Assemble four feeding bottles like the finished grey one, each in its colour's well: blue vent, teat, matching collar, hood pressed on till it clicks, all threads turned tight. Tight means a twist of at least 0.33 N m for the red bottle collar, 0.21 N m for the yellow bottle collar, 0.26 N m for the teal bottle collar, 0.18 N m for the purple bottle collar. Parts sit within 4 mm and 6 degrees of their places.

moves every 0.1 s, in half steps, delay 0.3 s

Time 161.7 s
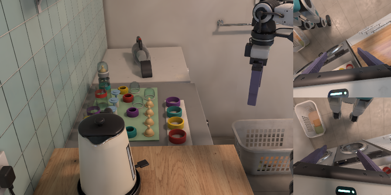C527 R622614566500600500459500409128e659557630 L584610464500600501460500409128e639547412

hold
R500506500 L500506500
R500520500e500518500 L500520500e500518500
R500536500e500536500 L500536500e500536500
R500546500e500546500 L500546500e500546500
R500548500e500546500 L500548500e500546498
R500546500e500544500 L500546500e500544498
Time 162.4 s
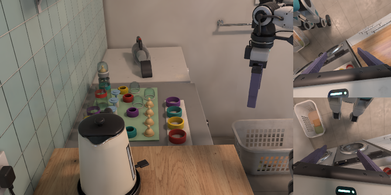C527 R622619566500600500459500409128e659561631 L584615464500600500460500409128e639551412

R500534500e500538500 L500534500e500538500
R500516500e502522498 L500516500e502522502
hold
hold
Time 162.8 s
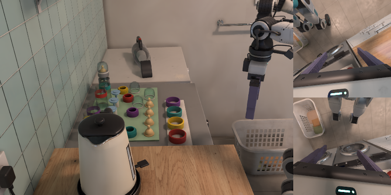C527 R622628566500600500459500409128e659570631 L584624464500600501460500409128e638561412

hold
hold
hold
hold
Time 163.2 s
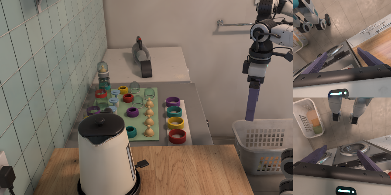C527 R622629566500600500459500409128e659571630 L584625464500600501460500409128e639561412

L496502502500502502500
L492502506502504504500
L487500511504504506500e502498500
L483500515504506510500e502494502
L477500519505508512500e502494500
L473498525507510516500e502496500
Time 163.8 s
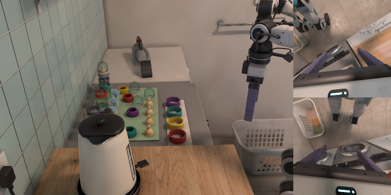C527 R622629566500600500459500409128e659571630 L582625465498600502458501409128e639561412

L469498530509512518500e504496500
L466496532509514520500e504496500
L462492536511516521500e504494502
L460488540511518523500e504494502
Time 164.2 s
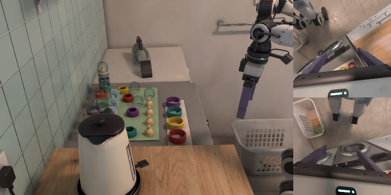C527 R622629566500600500459500409128e659571630 L577625469488599506452500412128e639560413

L458484544511520527500e506494500
L456480550512522531500e506494500
L457474554512524533500e506494502
L459468558514526533500e508492502
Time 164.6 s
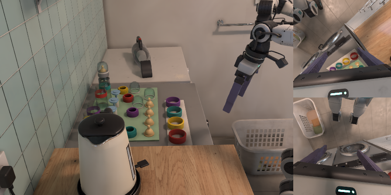C527 R622629566500600500459500409128e659571630 L569623477474595516441497419128e640558413

L461460562514528535500e508492502
L465452564512530539500e508492500
L469446568512532543500e508492500
L478440571514534545500e510490501
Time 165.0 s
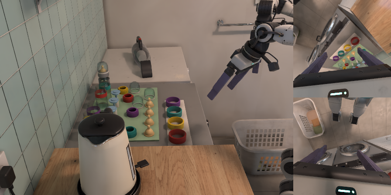C527 R622629566500600500459500409128e659571630 L561618488458586529430490429128e641556414

L486432573514534547500e510492501
L492422573514534549500e510494499
L499410568515534553500e510498497
L509396562517534561500e512508491
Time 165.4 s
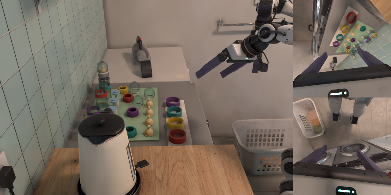C527 R622629566500600500459500409128e659571630 L554606503443566548421471446128e642554415

L523380553519536567500e513520483
L538378540517536567500
L549386528517534565500e509540474
L565402523515534561500e503550474
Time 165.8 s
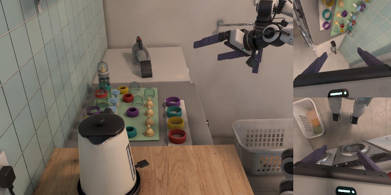C527 R622629566500600500459500409128e659571630 L554583519437529572429440463128e645554413

L581420522511536560500e499552476
L595438521507538558500e495552480
L607458519503540556500e493550484
L617482516499542554500e491548488
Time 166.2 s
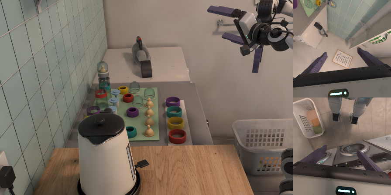C527 R622629566500600500459500409128e659571631 L567560525453492588457415470128e647563408

L623506514495544554500e488548491
L623528510489546553500e484546493
L616548504484544549500e480548497
L604566501480540543500e476548501
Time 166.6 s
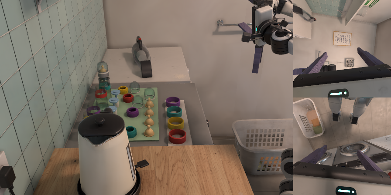C527 R622629566500600500459500409128e659571631 L591552529489479597488403478128e645573405

L590580499476538537500e472546503
L572588500474534533500e462546510
L556594501469528530500
L540594500467524528500
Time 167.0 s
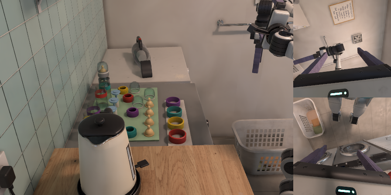C527 R622629566500600500459500409128e659571631 L616564530525494597518402489128e641583405

Re500502500 L526594501465518528500e455538524
L510594501465512530500e457526526
L498588502466508532500e455520528
L484584503466504532500e455516530
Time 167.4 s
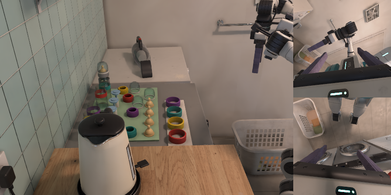C527 R622629566500600500459500409128e659571630 L627581531541519589536407503128e634591408

L470574504468500534500e456508534
L460564504470496534500
L454554502472492533500
L448544503474490533500
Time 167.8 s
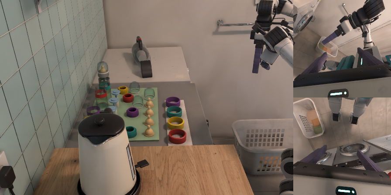C527 R622629566500600500459500409128e659571630 L626603531538554576559424525128e622596416

L442532505476488533500
L440520507480486533500e468484532
L438510505484484533500
L440502505488484533500
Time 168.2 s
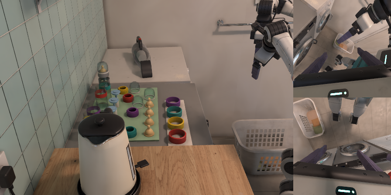C527 R622629566500600500459500409128e659571630 L615614532517575563574448542128e614596424

L444496507490484531500
L448490507491484528500
L452484506495484526500
L456480506497486524500
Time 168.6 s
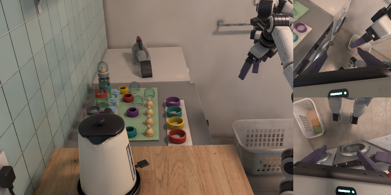C527 R622629566500600500459500409128e659571630 L602616533491583554578472556128e608593430

L462480506497488520500e489480519
L468480504497490518500
L472480503499490516500
L478482503501492514500
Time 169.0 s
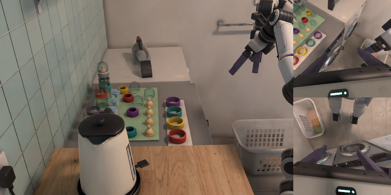C527 R622629566500600500459500409128e659571630 L593613535471582549575488565128e605591434

L484486503501494510500
L490490503500496508500
L492494502
L498498500500498502500
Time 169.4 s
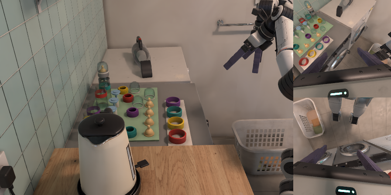C527 R622629566500600500459500409128e659571630 L587609536458578546571497570128e603588438

hold
hold
hold
R501496510500518500500
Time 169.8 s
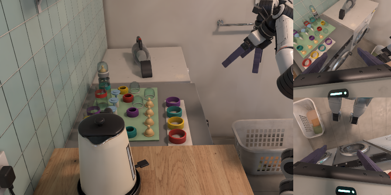C527 R622629566500600500459500409128e659571630 L585607536454577545569500572128e603587439

R501492522500538500500
R500486534500560500500
R500480542500576500500
R500480546500584500500
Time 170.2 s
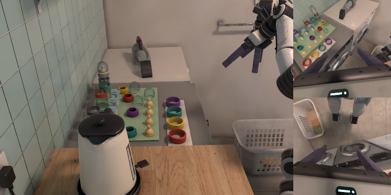C527 R622628567500600500451500413128e661571632 L585607536454577545569500572128e603587439

R502480548500586500500e533474524
R502480548500586500500
R502478546500586500500
R500480546496586500500
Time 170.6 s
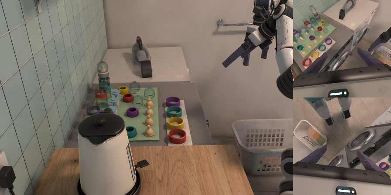C527 R622624576500600500411500454128e667566638 L585607536454577545569500572128e603587439

R500480544492586500500
R498480544486584505500
R496480540480582509500e562498541
R494480538477580515500
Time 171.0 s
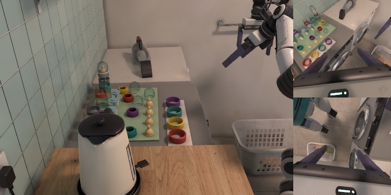C527 R623620587499600498402500519128e675564643 L585608536454577545569500572128e603587439

R492478538475578523500
R490478541476576533500
R488478543480574539500
R486478543484572541500
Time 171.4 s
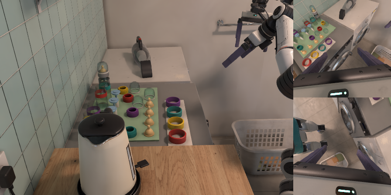C527 R622615596485598486431500573128e691565653 L585608536454577545569500572128e603587439

R486476545488570543500
R490480539494556536500 L498500500
R495486528497540526500e526496501
R497492514499522512500
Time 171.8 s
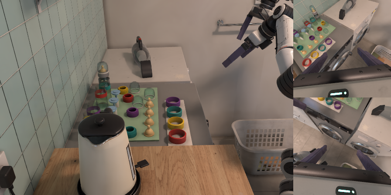C527 R619610605450586491481499598128e710569660 L585607536454577545569500572128e603587439

hold
hold
R500502500500500500500 B501500501
B506500507
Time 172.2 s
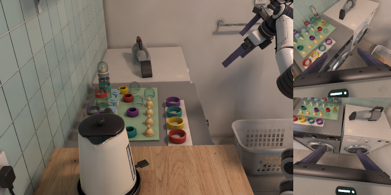C527 R618607610436576504507500600128e713569660 L585607536454577545569500572128e603587439

B515500519
B526501533
L496502498 B537502546
R496502498 B546502556
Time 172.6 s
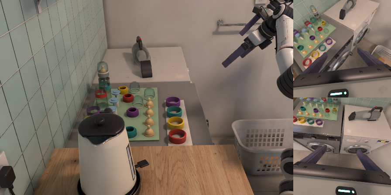C527 R616607609435576504506500600128e707569662 L584607535453576544568500573128e602587437

R496500498 L498502498 B552503564
B556503570
B558504573
B558504573
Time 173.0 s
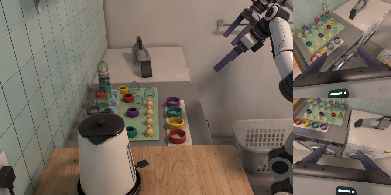C527 R588608601436576494491500600128e666569666 L567607522447576536557500582128e601587427

B556504571
B551503566
B545503557
B537502547
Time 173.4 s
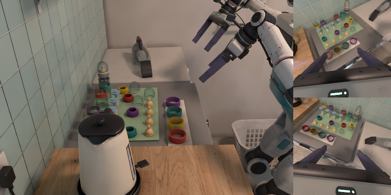C527 R549608580439577480469500595128e612568661 L547607499440577524537500593128e601587414

B528501536
L502498502 B518500523
R504498504
L502498504
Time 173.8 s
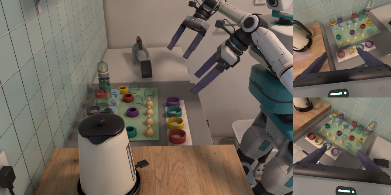C527 R527608561443577471455500589128e583568653 L537608481437577515523500597128e603587407

hold
L500500500
hold
hold
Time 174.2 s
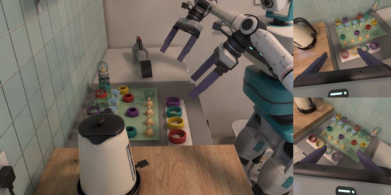C527 R522607557444577469451500587128e574569650 L535607477437577512519500598128e603587405

hold
R490490501500502500500 L482504507500500502500
R476480503500504500500 L461510514500500504500
R448488509500510500500 L435516521502500506500
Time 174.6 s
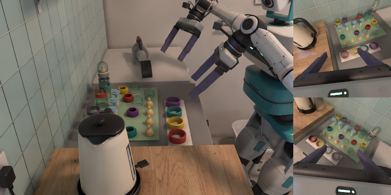C527 R522607557444576469451500587128e574569650 L535607476437577512519500598128e603587405

R423502512500514500500 L415518526502500508500
R407508513500516500500 L403522531503500510500
R401506513500518502500e470494467 L400524535503500510500
R399506515500520502500e470492465 L400524535503500512500
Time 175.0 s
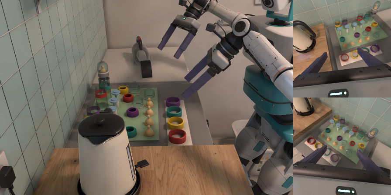C527 R514605558442577472456500590128e571568648 L524610480434574513518500598128e595590409

R401506515500520502500 L398522533501500512500
R401508515500518502500 L398522533501500512500
R399508515500518502460 L398522535503500512460
R399508515500520500460 L400524533503500512460e459514552
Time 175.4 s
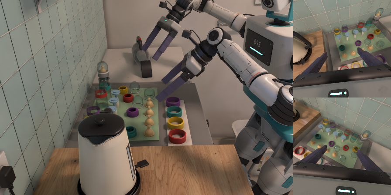C527 R495606560440577479467500594128e566567642 L505615486430570513518499598128e587593416

R401506515500520502460 L398522533503500512460e463512552
R401506515500520502460 L398520533503500512500
R401510515500518502460 L400522535503500512460
R411524513500516502464 L398522535503500512466
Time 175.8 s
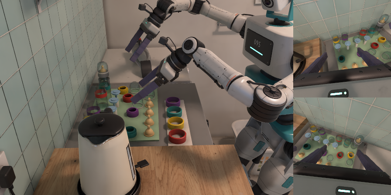C527 R470608564438577489483500599109e556568629 L480621495425564514518500598124e575597430

R426544510500514502500 L398522533503498512500
R456570506500508504500e485524477 L400522533503498512500
R484586503e492530502 L402520533501500512500
R498574502 L419516528501500510500
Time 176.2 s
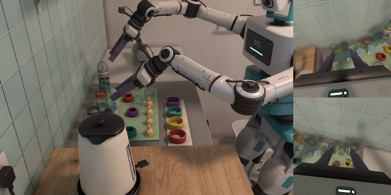C527 R450613567437578497496500600052e549572616 L458626502420559515518500598057e567600447

R500554500 L443510519501500510500
R502526498 L470504508
R502508498
hold
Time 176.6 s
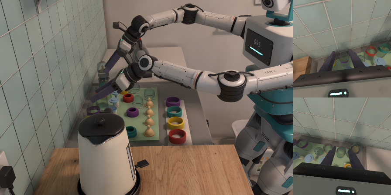C527 R446629568436577499498500600052e547577617 L439630509417553515518500598057e562600467

R500500500
L498502500
L498514500
L498526502
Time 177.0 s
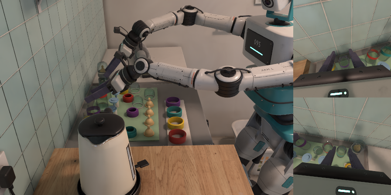C527 R446631568435576499498500600052e547578617 L437630510416551515518500598057e562600468

L498534500
L500534500
L500526500
L500516500
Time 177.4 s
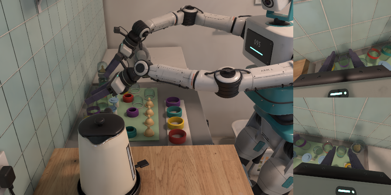C527 R446631568436576499498500600052e547578617 L436634510416551515518500598057e562602470

L500508500
hold
hold
L500500500502500500480
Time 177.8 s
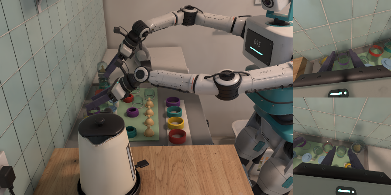C527 R446631568436576499498500600052e547578617 L436639510416551515518500598057e562604470

hold
L500500500
hold
hold
hold
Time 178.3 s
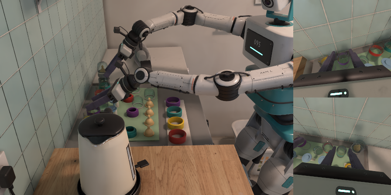C527 R446631568436576499498500600052e547578617 L436640510416551516518499598045e562604470

L500498500500500500493
L500486500
L500470500
L500448500500500500504
L502430500
L506414502
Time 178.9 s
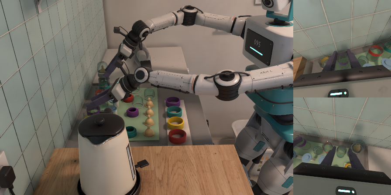C527 R446631568436576499498500600052e547578617 L436638510416551516518499598043e562602470

L514410507
L541430520
L570458531500502500500
L586488538500504500500
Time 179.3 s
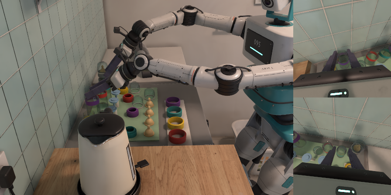C527 R446631568436576499498500600052e547578617 L437624510416551516518499598043e562597468

L592508541500504498500
L592520543500504498500
L592520543500504498500
L594520543500506498500
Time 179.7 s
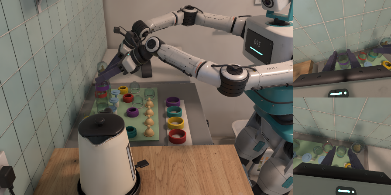C527 R446631568436576499498500600052e547578617 L453614517416551517519500598043e564595454

L594520545
L594518545500504500500e504510492
L594518545500504500500e502510498
L594518543500504498500e500508502
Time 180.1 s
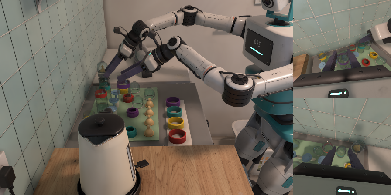C527 R446631568436576499498500600052e547578617 L471617525416551519522500597043e566599449

L594520545500504498500
L594520545500504498500
L594518545500504498500
L594520545500504498500
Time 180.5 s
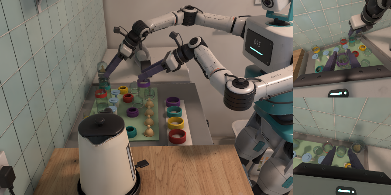C527 R446631568436576499498500600052e547578617 L491620534417551522525500597043e566601448

L590522544500504500500
L566530531e493502528
L535538516e495488512
L512528507e496486502
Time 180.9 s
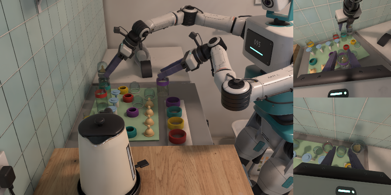C527 R446631568436576499498500600052e547578617 L512624544418551524528500596043e565604454

Le500498500
hold
hold
R500502500500502498500 L500518502
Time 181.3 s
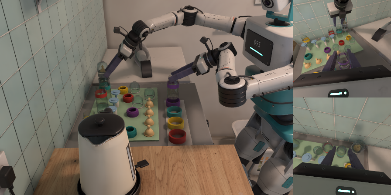C527 R446631568436576499498500600052e547578617 L521631548418551525529500596043e564603458

R496502500 L498532502500502500500
R484508499 L498536502
R472518501 L500534500
R474532501 L500524500
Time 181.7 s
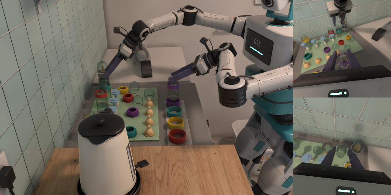C527 R446631568436577499499500600052e547578616 L521633549418551525529500596043e564605458

R484540501 L500518500500500500515
R492532500
R498522500
R500510500
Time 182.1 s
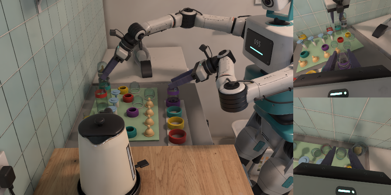C527 R442635568436577499499500600052e546581612 L521639549418551526530500595043e565608457

R500504500
hold
R500500500498500500486
hold
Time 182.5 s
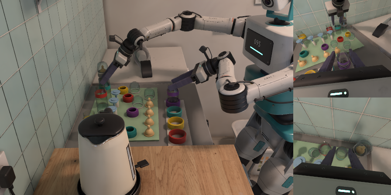C527 R441640568436577499499500600052e545583612 L521640549418551526530500596058e565609457

R500500500500500500500
hold
hold
hold
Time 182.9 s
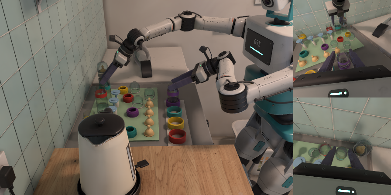C527 R441640568436577499499500600044e545583612 L521640549418551526530500595058e565609457

R500500500500500500493 L500498500
L500482500
R500498500 L498462498
R500488500 L490438493500498500500e492458496
R500472500 L475426481e495454488
